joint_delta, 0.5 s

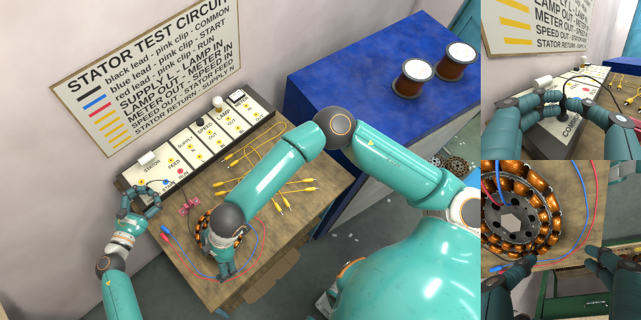R joints 135 23 -91 85 -71 63 101, 439 182 60, 5 25 -97, -97 23 1, 72, tips 0 -46 146, 12 44 146, -12 44 146. L joints 84 60 -64 60 -1 44 166, 726 172 63, 48 -87 -10, -88 -48 -2, 4, tips 0 14 130, 12 -6 131, -12 -7 132. Torso joints 386. Base. Camera 253 241 942, 34 -32 -88, -73 -68 -3

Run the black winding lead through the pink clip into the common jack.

R500500500498501501498499t500501500i500500500m500500500 L494491500487499505492496t500480484i500513491m500520486 B500500500
